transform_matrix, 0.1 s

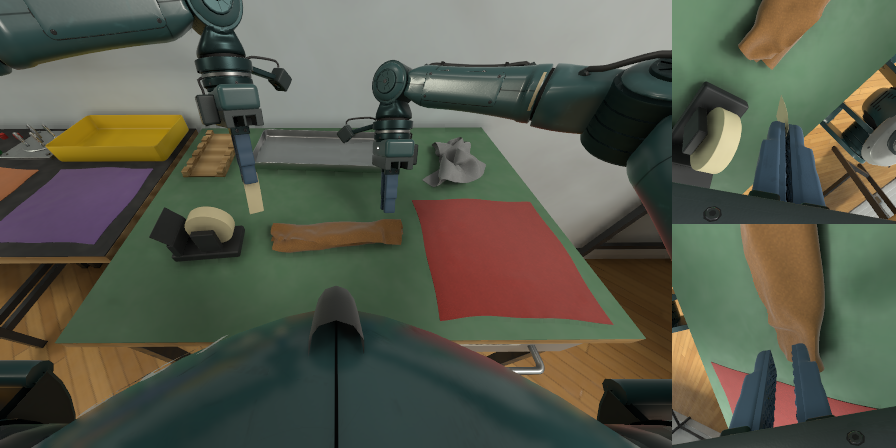R 438 -101 890, -52 -1 -85, 85 5 -52, 15. L 411 138 985, -40 -6 -91, -77 -52 37, 1. Base. Head 0 50. Camera 106 0 1227, 64 0 -77, 0 -100 0
right matrix: -0.050 0.850 -0.525 0.438 0.999 0.054 -0.007 -0.101 0.022 -0.524 -0.851 0.890; gripper: 0.015
left matrix: 0.493 -0.771 -0.403 0.411 -0.854 -0.517 -0.056 0.138 -0.165 0.372 -0.913 0.985; gripper: 0.001
base: 0.000 0.000 0.000
head: 0.001 0.872

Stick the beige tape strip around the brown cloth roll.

right matrix: -0.052 0.907 -0.417 0.429 0.998 0.054 -0.007 -0.098 0.016 -0.417 -0.909 0.899
left matrix: 0.380 -0.791 -0.480 0.416 -0.912 -0.407 -0.053 0.118 -0.153 0.458 -0.876 0.976; gripper: 0.000
head: 0.003 0.872
